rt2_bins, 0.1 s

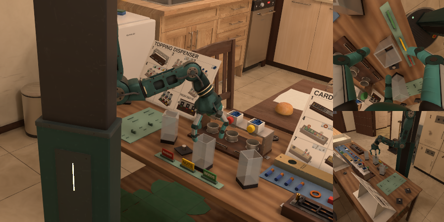R 197 -346 149, 0 0 -100, -4 100 0, 97, tips 0 -57 152, 50 29 152, -49 28 152. Base. Camera -1170 -494 883, 88 19 -43, 24 -97 6

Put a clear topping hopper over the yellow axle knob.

0 128 128 121 128 128 128 126 128 131 128 125 127 128 131 127 128 128 128 128
